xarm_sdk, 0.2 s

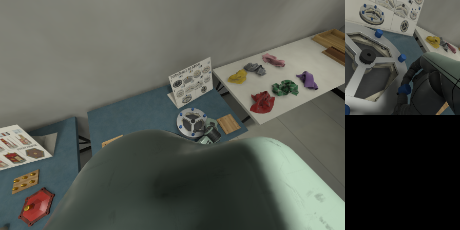R 249 -410 838, -1 -5 -100, 65 -76 3, 5, tips 21 39 127, 26 72 131, 8 54 76, -13 52 67. Base. Camera 86 -30 1678, 41 -22 -89, -47 -88 0
arm.set_servo_cartesian([248.6, -410.5, 838.1, 178.1, 2.6, 40.8])
arm.set_gripper_position(39)
arm.move_thumb(21.3, 38.7, 127.0)
arm.move_index(25.5, 72.3, 130.6)
arm.move_middle(8.2, 53.8, 76.2)
arm.move_ring(-13.4, 52.1, 67.0)
base.move(0.0, 0.0, 0.0)

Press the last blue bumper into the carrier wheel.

arm.set_servo_cartesian([248.0, -409.1, 832.0, 178.6, 2.8, 40.8])
arm.set_gripper_position(0)
arm.move_thumb(23.9, 52.1, 121.6)
arm.move_index(27.1, 57.5, 123.0)
arm.move_middle(8.2, 53.8, 76.1)
